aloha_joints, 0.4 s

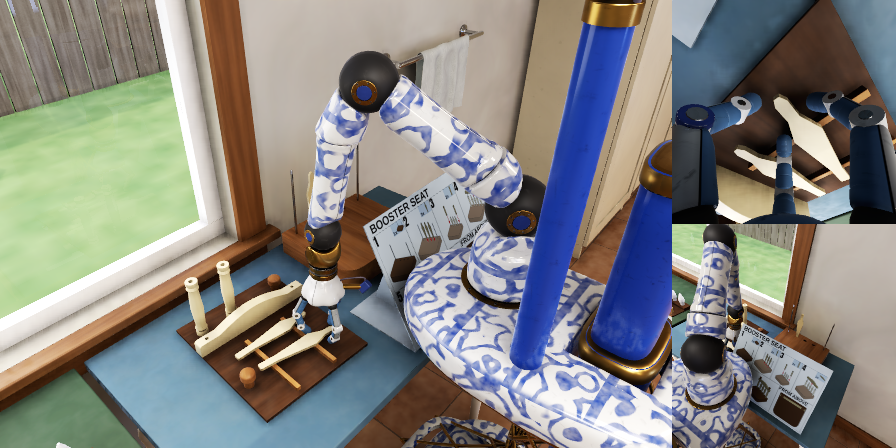R joints -33 45 -4 125 38 11 -111, 364 196 26, -2 7 -100, -25 97 8, 52, tips 0 -34 146, 29 17 147, -30 17 146. Torso joints 576. Base. Camera -248 779 867, 58 -60 -55, -73 -68 -3
[-0.580, 0.784, -0.066, 2.182, 0.664, 0.198, -1.941, 0.36, 0.000, -0.034, 0.146, 0.029, 0.017, 0.147, -0.030, 0.017, 0.146, 0.576, 0.000, 0.000, 0.000]

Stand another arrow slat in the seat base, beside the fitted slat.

[-0.603, 0.750, -0.091, 2.192, 0.652, 0.227, -1.923, 0.37, 0.000, -0.034, 0.146, 0.030, 0.017, 0.147, -0.030, 0.018, 0.147, 0.576, 0.000, 0.000, 0.000]
